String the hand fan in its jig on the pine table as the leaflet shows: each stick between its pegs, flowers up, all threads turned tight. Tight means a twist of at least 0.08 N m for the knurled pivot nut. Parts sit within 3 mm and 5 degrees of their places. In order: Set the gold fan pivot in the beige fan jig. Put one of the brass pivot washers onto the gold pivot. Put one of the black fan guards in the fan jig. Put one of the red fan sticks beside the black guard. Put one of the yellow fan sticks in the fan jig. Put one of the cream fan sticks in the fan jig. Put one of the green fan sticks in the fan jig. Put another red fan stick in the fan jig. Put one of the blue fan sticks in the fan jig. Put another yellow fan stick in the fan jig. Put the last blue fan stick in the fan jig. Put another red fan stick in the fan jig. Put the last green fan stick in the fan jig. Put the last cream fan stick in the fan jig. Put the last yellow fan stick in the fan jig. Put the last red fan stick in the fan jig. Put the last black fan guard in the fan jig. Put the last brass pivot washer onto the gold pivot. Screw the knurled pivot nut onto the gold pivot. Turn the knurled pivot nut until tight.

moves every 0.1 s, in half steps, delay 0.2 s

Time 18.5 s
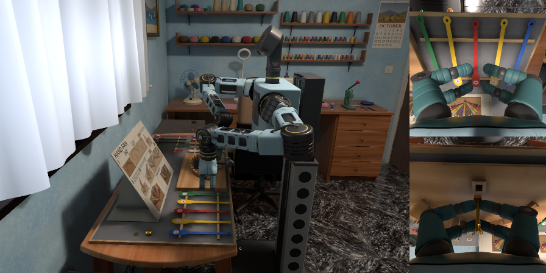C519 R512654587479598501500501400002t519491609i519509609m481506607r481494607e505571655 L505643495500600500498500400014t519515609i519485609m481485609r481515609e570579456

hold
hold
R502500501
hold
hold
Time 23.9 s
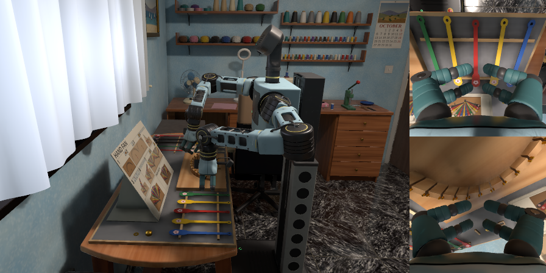C519 R481649601489599506442499419016t519484609i519516609m481515609r481485609e509570667 L505643495500600500498500400014t519515609i519485609m481485609r481515609e570579456

R375506559491586495500
R377512560491588495500
R385524556491584498500
R401546549492576501500e487542446
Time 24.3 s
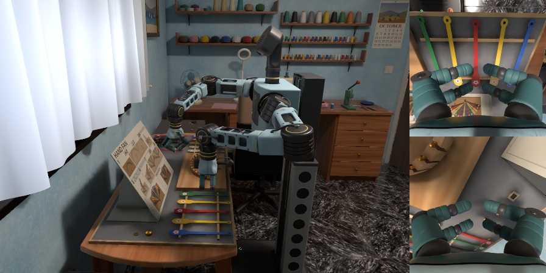C519 R458650611498600505409500460016t519484609i519516609m481515609r481485609e508575664 L505643495500600500498500400014t519515609i519485609m481485609r481515609e570580456

R428562535493558502500e490542443
R457566522496536502500e497542453
R481554510
R495536503
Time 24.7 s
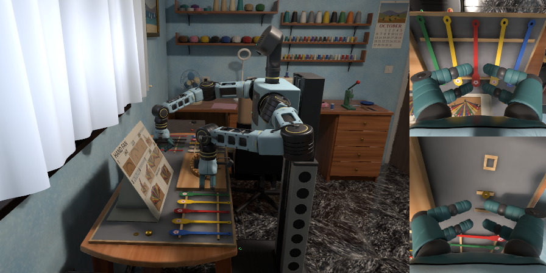C519 R444655618501600501400501495016t519484609i519516609m481515609r481485609e506580657 L505643495500600500498500400014t519515609i519485609m481485609r481515609e570579456

hold
hold
hold
hold
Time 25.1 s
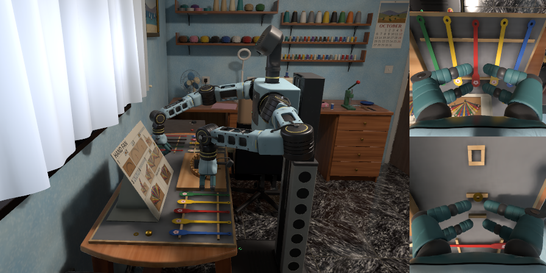C519 R441662619501600500400501503016t519484609i519516609m481515609r481485609e506585653 L505643495500600500498500400014t519515609i519485609m481485609r481515609e570579456

hold
R503498503
hold
hold
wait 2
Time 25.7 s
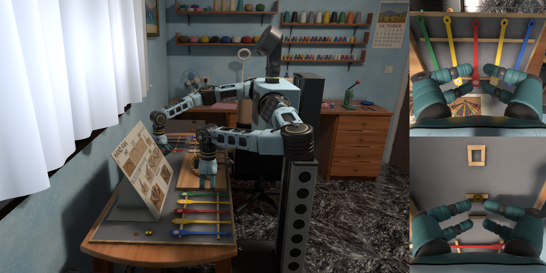C519 R441662619500600500400500502016t519484609i519516609m481515609r481485609e506585654 L505643495500600500498500400014t519515609i519485609m481485609r481515609e570579456

R502502504
R501504506
R502508507
R502510504
R503514503
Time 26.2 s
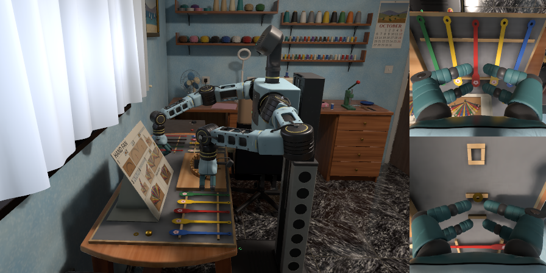C519 R441663619500600500400500503016t519484609i519516609m481515609r481485609e506585654 L505643495500600500498500400014t519515609i519485609m481485609r481515609e570579456

R503514503
R503514503
R503514503
R502516501
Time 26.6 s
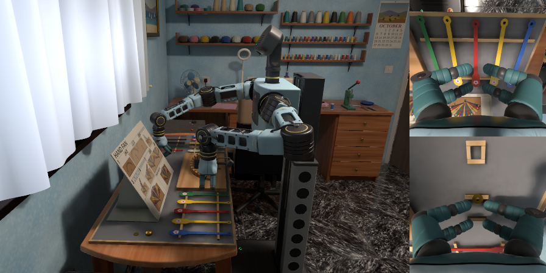C519 R441665619500600500400500502016t519484609i519516609m481515609r481485609e506586653 L505643495500600500498500400014t519515609i519485609m481485609r481515609e570579456

R502516501
R502514501500500503500
R502514501
R504510501
